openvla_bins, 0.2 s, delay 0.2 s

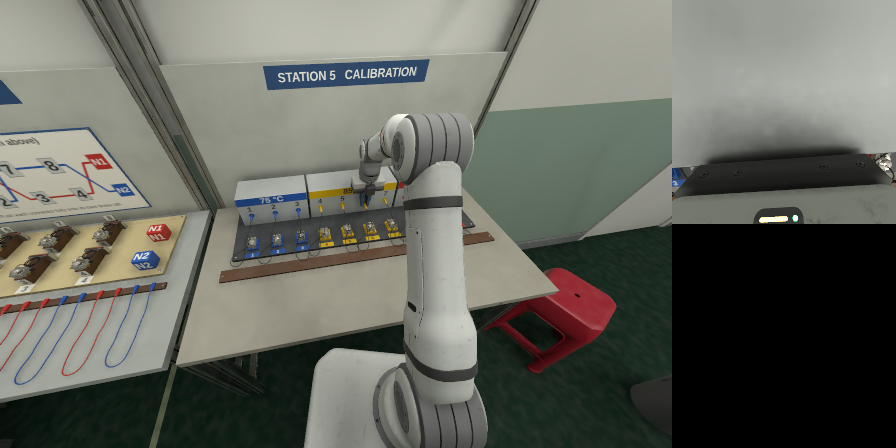R 110 -83 864, -1 64 77, 98 -13 12, 11. Base. Head 5 46. Camera 637, 0 -69 -72

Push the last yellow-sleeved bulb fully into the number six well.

130 135 121 127 128 128 50 128 128 128 128 128
